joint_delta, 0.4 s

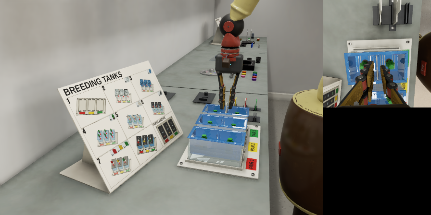R joints 9 -7 43 115 1 29 81, 397 -54 113, -1 1 -100, -100 1 1, 16. Torso joints 277. Base. Camera 315 1013 479, 28 -90 -34, -95 -30 -1

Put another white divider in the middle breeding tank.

R537452457519498572466500 B500500500
